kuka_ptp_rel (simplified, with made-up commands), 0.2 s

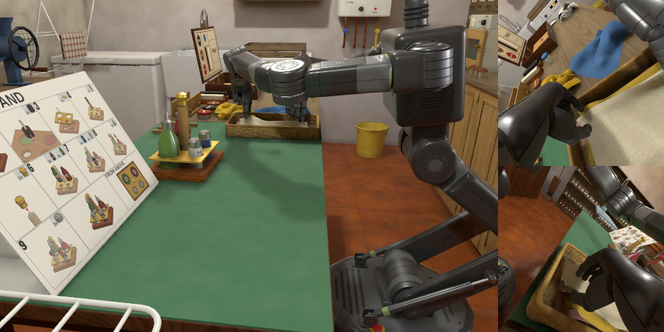R joints 55 63 -50 125 109 -57 -45, 357 -121 49, 0 30 -95, -1 95 30, 26, tips 15 26 124, 21 67 125, 4 67 125, -13 68 122, -28 70 109. L joints 90 3 -78 61 98 -65 -36, 546 -130 53, 0 0 -100, -1 100 0, 15, tips 15 -26 125, 15 -68 126, 7 -44 74, -10 -40 66, -21 -39 59. Torso joints 193. Base. Camera 316 1232 385, 15 -92 -36, -99 -16 0

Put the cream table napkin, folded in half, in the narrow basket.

R: PTP_REL {A1 2.95, A2 -0.23, A3 0.29, A4 0.67, A5 -0.43, A6 -2.85, A7 3.51}
R: GRIP(26.2)
L: PTP_REL {A1 0.98, A2 0.31, A3 0.69, A4 0.52, A5 0.29, A6 -1.06, A7 0.63}
L: GRIP(14.1)
